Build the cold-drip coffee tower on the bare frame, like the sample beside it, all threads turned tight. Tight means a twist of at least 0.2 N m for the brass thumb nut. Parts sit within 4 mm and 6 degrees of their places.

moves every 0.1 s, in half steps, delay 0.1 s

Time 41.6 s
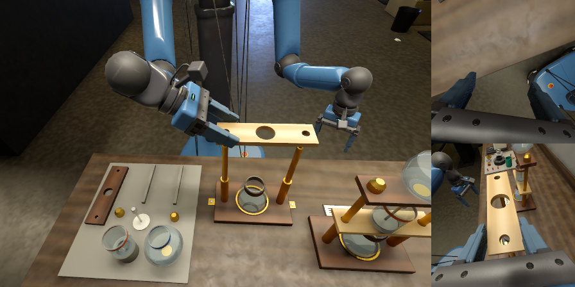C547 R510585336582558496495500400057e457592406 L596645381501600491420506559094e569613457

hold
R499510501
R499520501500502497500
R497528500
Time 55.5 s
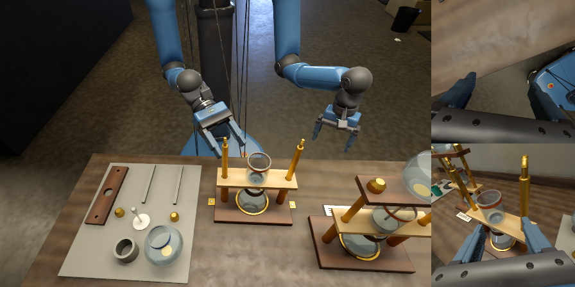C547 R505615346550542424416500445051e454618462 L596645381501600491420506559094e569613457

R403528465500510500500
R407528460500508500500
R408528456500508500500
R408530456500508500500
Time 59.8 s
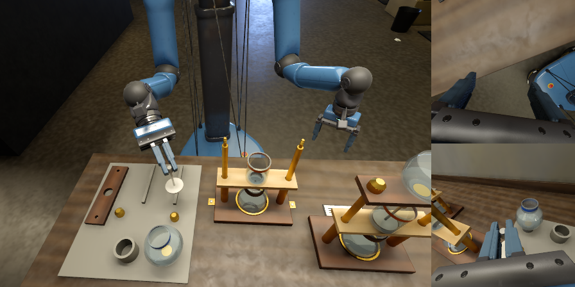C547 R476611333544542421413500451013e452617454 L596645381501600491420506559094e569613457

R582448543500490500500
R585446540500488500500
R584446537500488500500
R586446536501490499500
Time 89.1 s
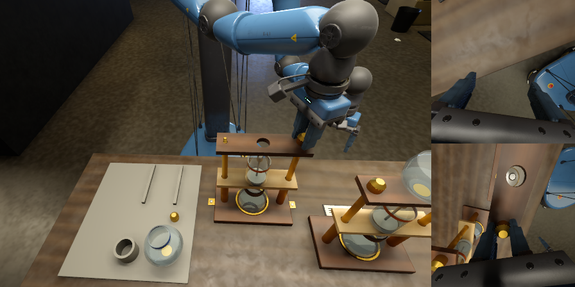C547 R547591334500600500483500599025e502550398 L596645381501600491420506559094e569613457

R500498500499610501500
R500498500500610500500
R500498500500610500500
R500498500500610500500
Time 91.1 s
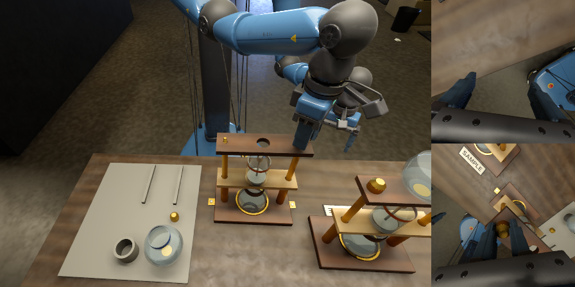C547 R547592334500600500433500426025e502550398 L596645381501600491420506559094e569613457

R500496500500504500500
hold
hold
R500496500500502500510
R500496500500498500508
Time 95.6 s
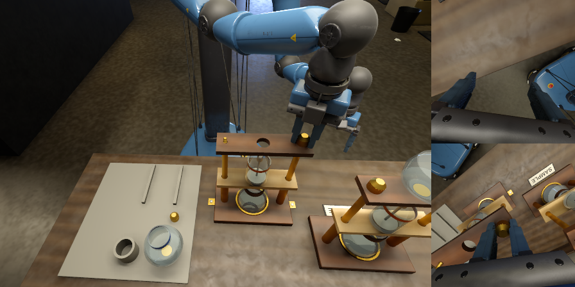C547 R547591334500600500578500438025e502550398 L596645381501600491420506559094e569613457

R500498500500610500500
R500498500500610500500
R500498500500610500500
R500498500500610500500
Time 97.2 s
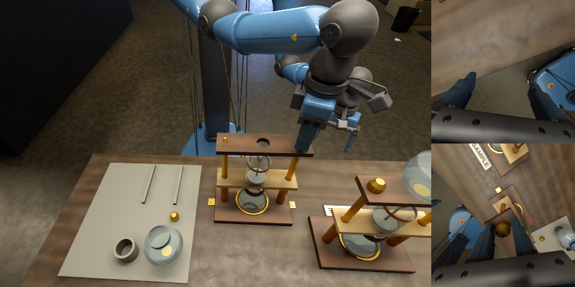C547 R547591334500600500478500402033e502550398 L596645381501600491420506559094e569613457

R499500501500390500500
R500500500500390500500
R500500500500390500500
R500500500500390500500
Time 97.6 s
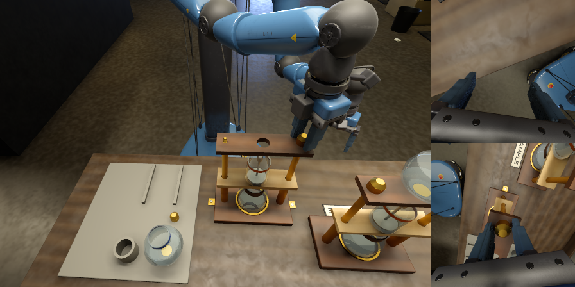C547 R547591334500600500558500418033e502550398 L596645381501600491420506559094e569613457

R500500503500390500500
R500500503500390500500
R500498500500390500500
R500498500500390500500
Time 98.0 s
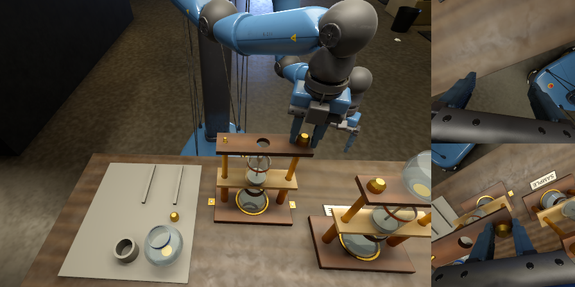C547 R547591334500600500599500488033e502551398 L596645381501600491420506559094e569613457

R500498500500390500500
R500500500500388500500
R500500500500390500500
R499500501500390500500
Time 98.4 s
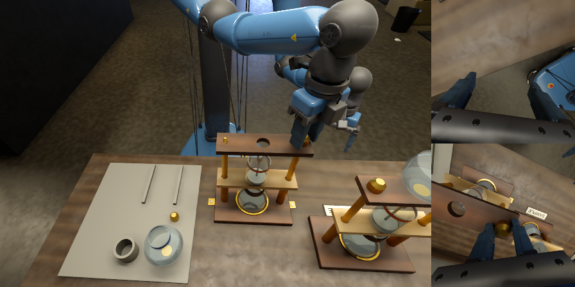C547 R547591334500600500575500566033e502550398 L596645381501600491420506559094e569613457

R499498501500390500500
R500498500500390500500
R500498500500390500500
R500500500500390500500
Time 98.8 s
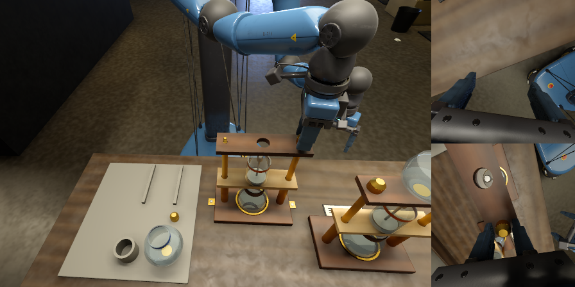C547 R547591334500600500501500600033e502550398 L596645381501600491420506559094e569613457

R500500500500390500500
R499500501500396500481
R499500501500434500500
R500500500500480500500
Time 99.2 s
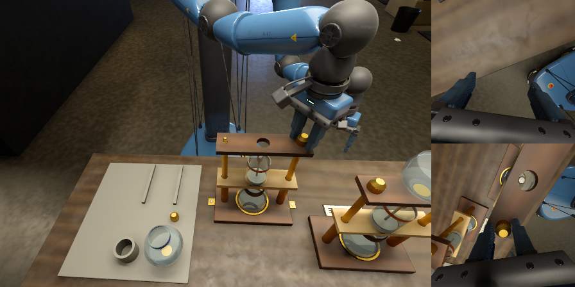C547 R547591334500600500437500578033e502550398 L596645381501600491420506559094e569613457

R500498500500540500500
R500498500500588500500
R500498500499606501500
R500498500499608501500
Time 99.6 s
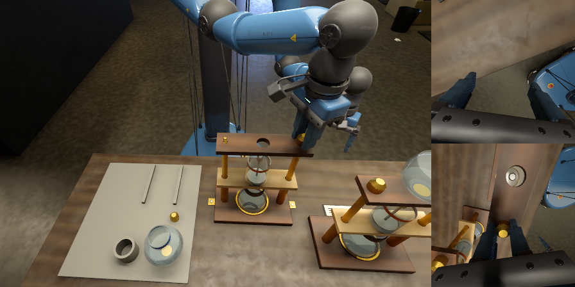C547 R547591334500600500484500599025e502550398 L596645381501600491420506559094e569613457

R500498500500610500500
R500498500500610500500
R500498500500612500500
R500498500500610500500
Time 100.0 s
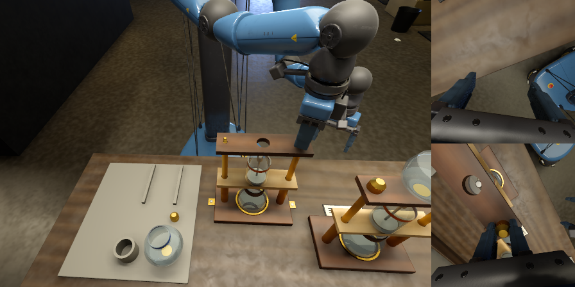C547 R547592334500600500562500578025e502550398 L596645381501600491420506559094e569613457

R500498500500610500500
R500498500499610501500
R500498500499610501500
R500498500500610500500
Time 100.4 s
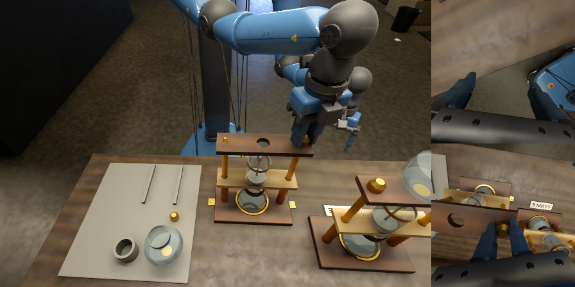C547 R547592334500600500600500506025e502550398 L596645381501600491420506559094e569613457

R500498500500610500500
R500498500499610501500
R500498500499612501500
R500498500500612500500
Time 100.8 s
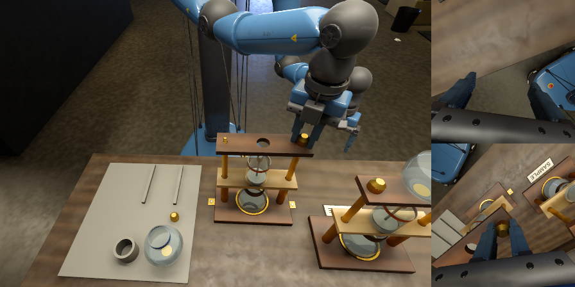C547 R547592334500600500571500430025e502550398 L596645381501600491420506559094e569613457

R500498500500610500500
R500498500500610500500
R500498500499610501500
R500498500499610501500
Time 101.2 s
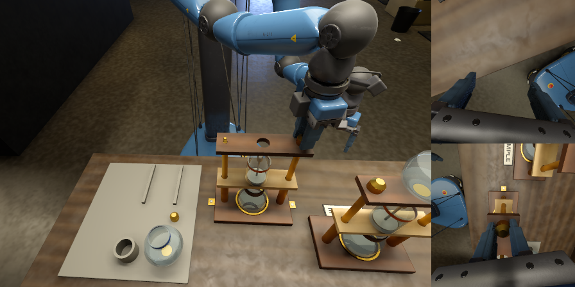C547 R547592334500600500495500400025e502550398 L596645381501600491420506559094e569613457

R500498500500610500500
R500496500500602500500
R500496500500564500500
hold
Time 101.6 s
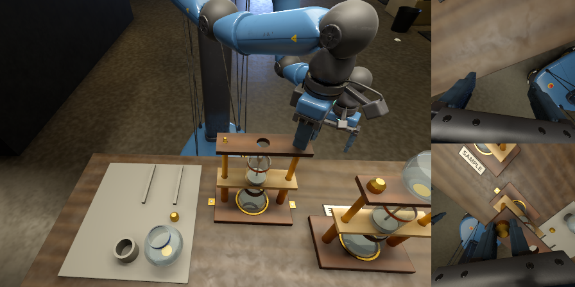C547 R547592334500600500433500426025e502550398 L596645381501600491420506559094e569613457

hold
hold
R500496500499504499510
R500496500499498499508
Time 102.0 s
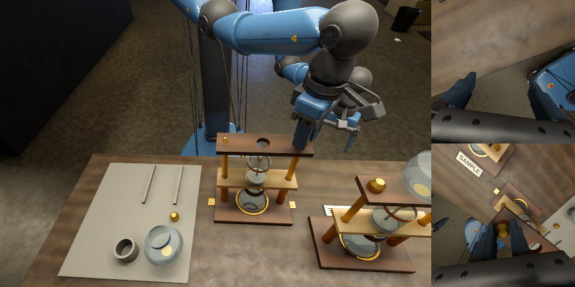C547 R547592334500600500431500427025e502550398 L596645381501600491420506559094e569613457

R500496500500458500500
R500496500500414500500
R499500501500394500500
R499502501500390500500
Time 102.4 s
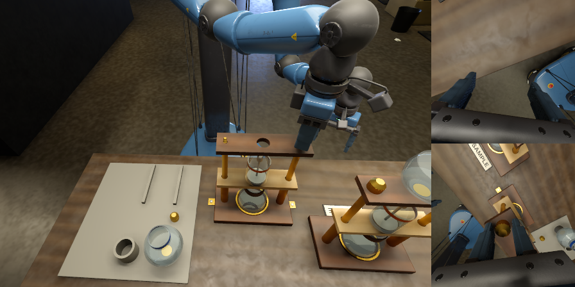C547 R547591334500600500478500403033e502550398 L596645381501600491420506559094e569613457

R500502500500388500500
R500500500500390500500
R500498503500390500500
R500500503500390500500
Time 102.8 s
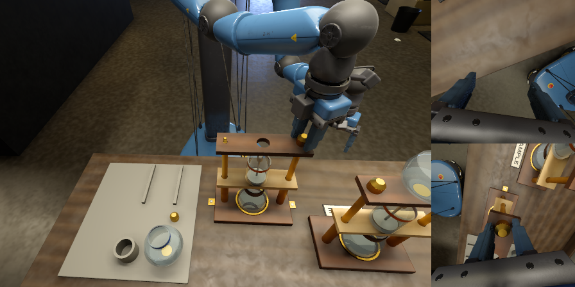C547 R547591334500600500558500418033e502550398 L596645381501600491420506559094e569613457

R500500500500390500500
R500498500500390500500
R500498500500390500500
R500500500500390500500
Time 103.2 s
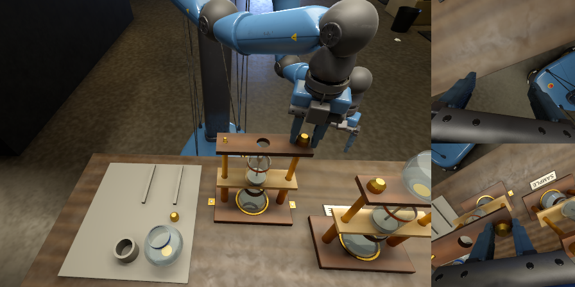C547 R547591334500600500599500488033e502550398 L596645381501600491420506559094e569613457

R500500500500390500500
R499500501500390500500
R499498501500390500500
R500498500500390500500
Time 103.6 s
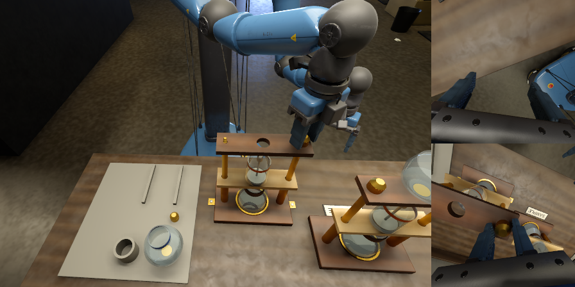C547 R547591334500600500575500566033e502551398 L596645381501600491420506559094e569613457

R500498500500390500500
R499500501500390500500
R499500501500390500500
R500500500500390500500
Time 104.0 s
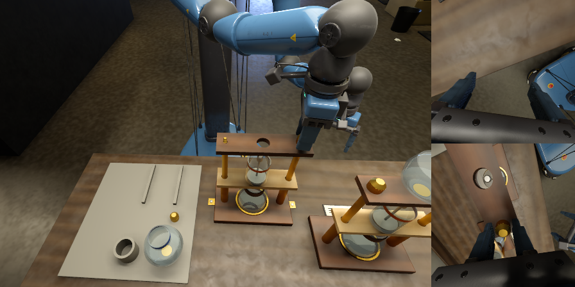C547 R547591334500600500512500599033e502551398 L596645381501600491420506559094e569613457

R500498500500390500500
R500498500500396500481
R500500500500432500500
R500500500500480500500
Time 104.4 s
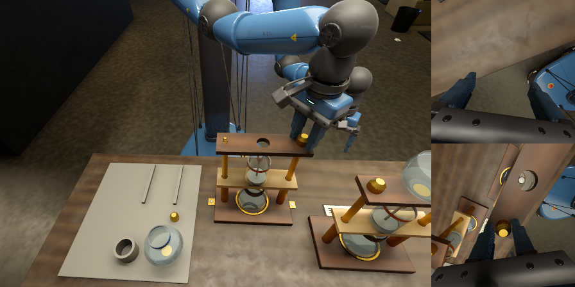C547 R547591334500600500436500577033e502550398 L596645381501600491420506559094e569613457

R499500501500540500500
R499500501500588500500
R500500500499606501500
R500500500499610501500
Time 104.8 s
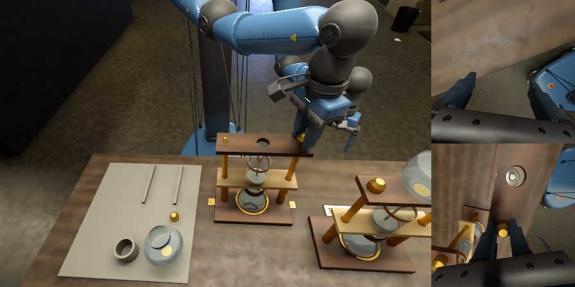C547 R547591334500600500483500599025e502550398 L596645381501600491420506559094e569613457

R500500500500610500500
R500500500500610500500
R500500500500610500500
R500500500500610500500
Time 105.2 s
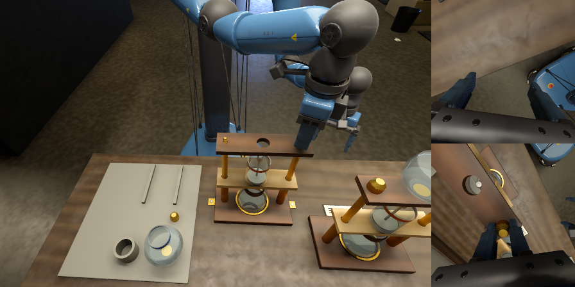C547 R547591334500600500562500578025e502550398 L596645381501600491420506559094e569613457

R500500500500610500500
R500498500500612500500
R500498500500612500500
R500498500499610501500
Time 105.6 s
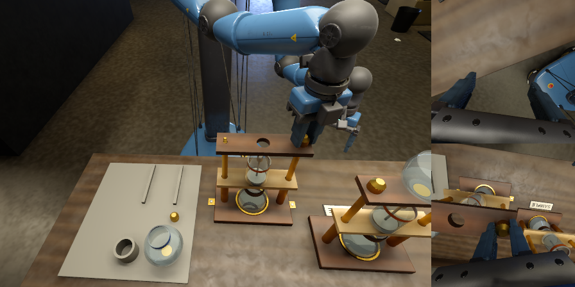C547 R547591334500600500600500506025e502550398 L596645381501600491420506559094e569613457

R500498500499610501500
R500498500500610500500
R500498500500610500500
R500498500500610500500
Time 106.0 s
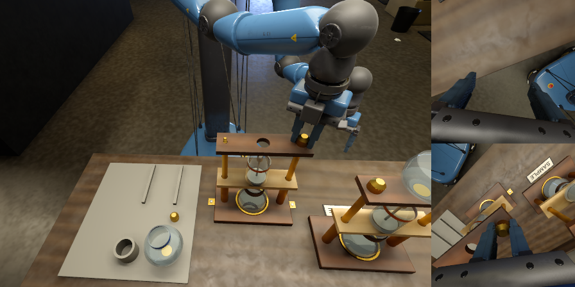C547 R547591334500600500571500430025e502550398 L596645381501600491420506559094e569613457

R500498500499610501500
R500498500499610501500
R500498500500610500500
R500498500500610500500
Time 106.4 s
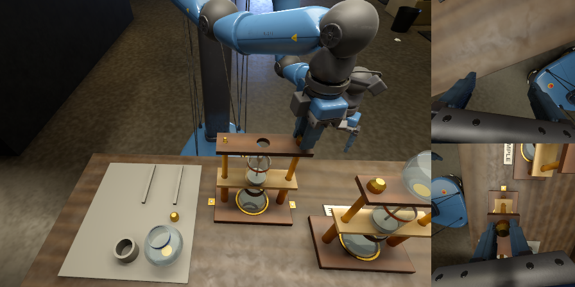C547 R547591334500600500496500400025e502550398 L596645381501600491420506559094e569613457

R500498500500610500500
R500498500500604500500
R500498500500564500500
R500498500500522500500
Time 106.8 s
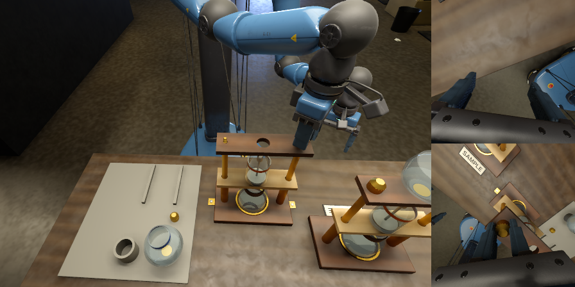C547 R547591334500600500433500426025e502550398 L596645381501600491420506559094e569613457

hold
hold
R500498500500502500510
R500498500500498500508
R500498500500458500500
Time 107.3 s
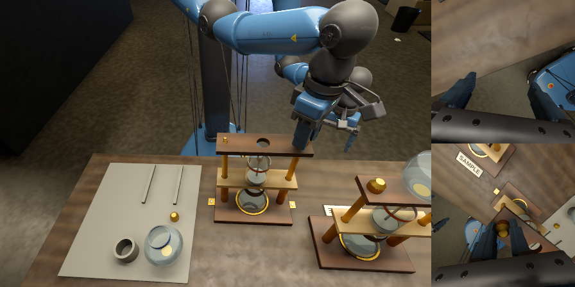C547 R547591334500600500432500427025e502550398 L596645381501600491420506559094e569613457

R500498500500414500500
R499500501500396500500
R499500501500392500500
R499500501500390500500
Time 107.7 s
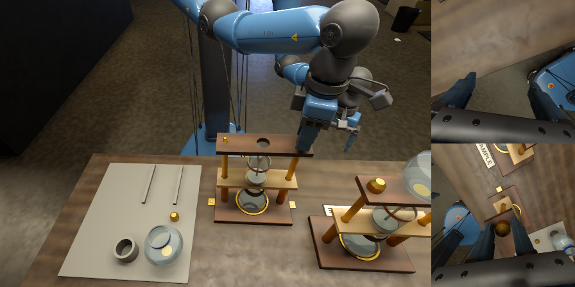C547 R547591334500600500487500401033e502550398 L596645381501600491420506559094e569613457

R501500501500390500500
R501500501500392500500
R500498500500392500500
R499500501500392500500
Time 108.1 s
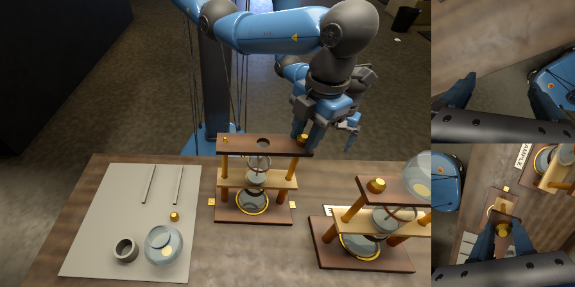C547 R547591334500600500565500424033e503550398 L596645381501600491420506559094e569613457

R499500501501392499500
R500500500501390499500
R499498499500390500500
R500498500500392500500
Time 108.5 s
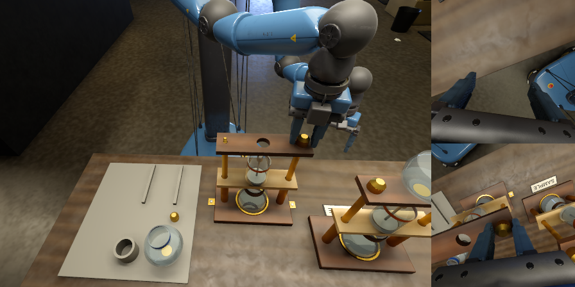C547 R547591334500600500600500496033e502550398 L596645381501600491420506559094e569613457

R500498500500392500500
R500498500500392500500
R499500501500392500500
R499500501500390500500
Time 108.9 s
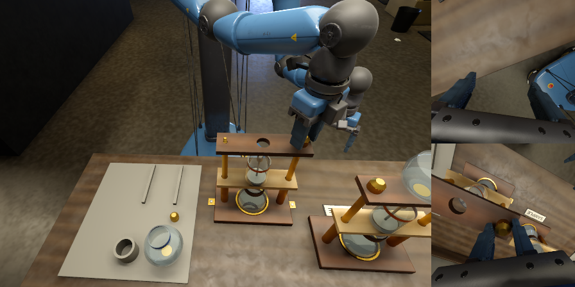C547 R547591334500600500571500571033e502550398 L596645381501600491420506559094e569613457

R500500500500390500500
R500498500500392500500
R501498501500392500500
R500500503500390500500
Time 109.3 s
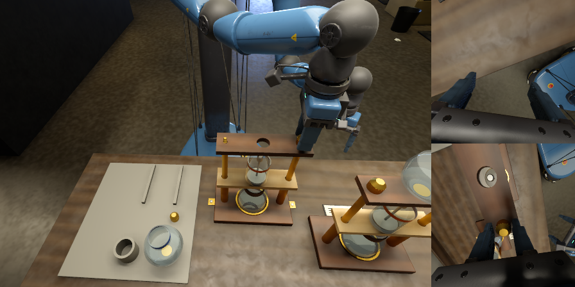C547 R547591334500600500496500600033e502550398 L596645381501600491420506559094e569613457

R499500501500398500467
R500500500500434500500
R500498500500480500500
R500498500500540500500
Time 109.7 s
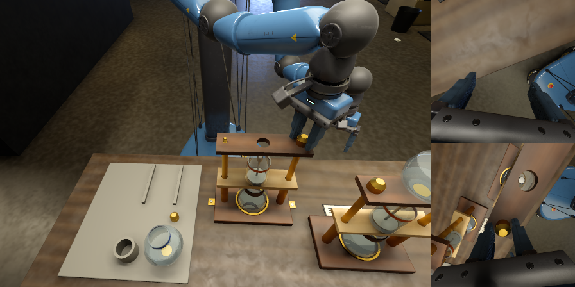C547 R547591334500600500441500581026e503550398 L596645381501600491420506559094e569613457

R500498500500586500500
R500498500500606500500
R500498500500608500500
R500498500500610500500
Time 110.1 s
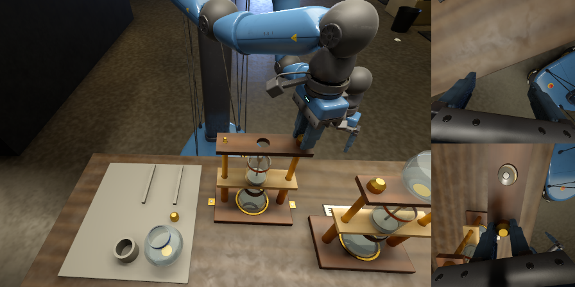C547 R547591334500600500499500600025e502550398 L596645381501600491420506559094e569613457

R500498500499610501500
R500498500499608501500
R500498500500608500500
R500498500500610500500
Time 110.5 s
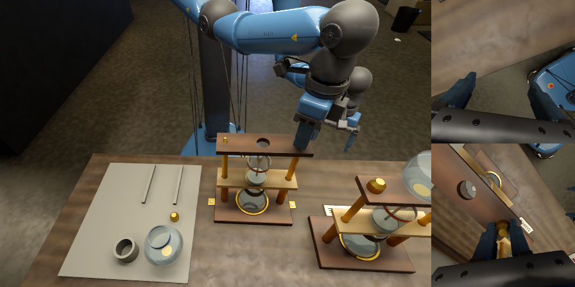C547 R547591334500600500573500569025e502550398 L596645381501600491420506559094e569613457

R500498500500610500500
R500498500500608500500
R500498500499608501500
R500498500499608501500
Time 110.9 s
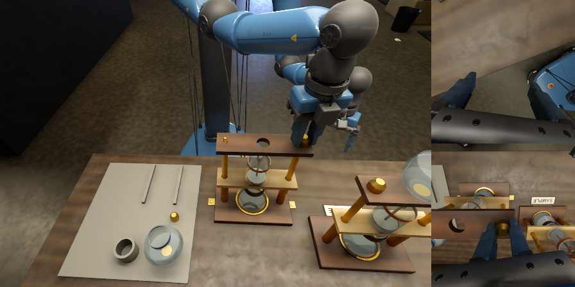C547 R547591334500600501600500493025e502550398 L596645381501600491420506559094e569613457

R500498500499610501500
R500498500500610500500
R500498500500610500500
R500498500500608500500
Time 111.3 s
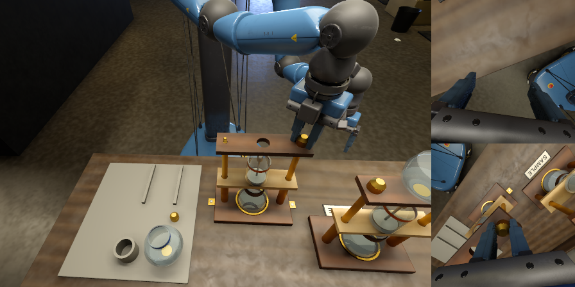C547 R547591334500600500562500422026e502550398 L596645381501600491420506559094e569613457

R501498501499610501500
R501500501499610501500
R501500501500610500500
R500500500500610500500
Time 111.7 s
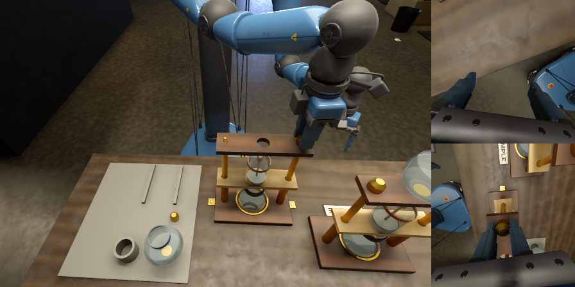C547 R547591334500600500485500401026e503550398 L596645381501600491420506559094e569613457

R499500501500602500500
R499500501500564500500
R499500501500524500500
hold
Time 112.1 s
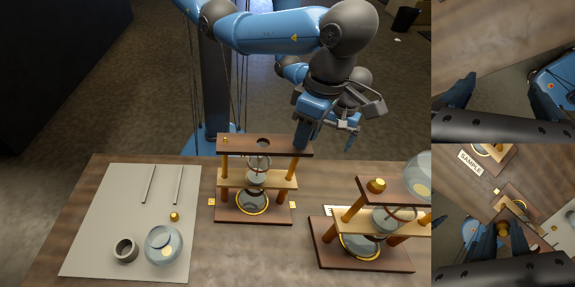C547 R547591334500600500433500426026e502550398 L596645381501600491420506559094e569613457

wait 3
R500500500
hold
hold
R500500500500502500510
R500500500500498500508
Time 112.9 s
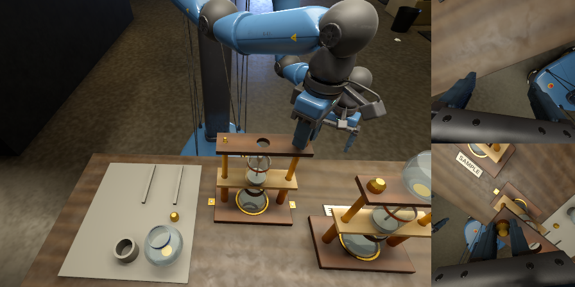C547 R547591334500600500432500427025e502550398 L596645381501600491420506559094e569613457

R500500500500458500500
R500500500500414500500
R500500500500394500500
R499500501500390500500
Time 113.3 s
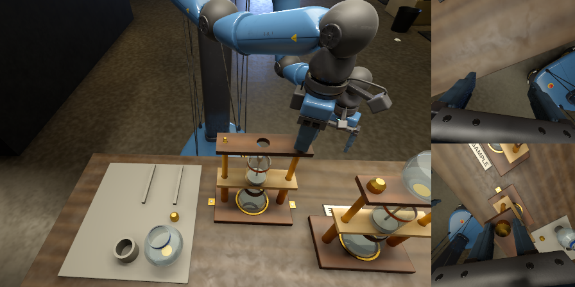C547 R547592334500600500478500403033e502550398 L596645381501600491420506559094e569613457

R499500501500390500500
R500500500500390500500
R500498500500388500500
R500498500500396500467
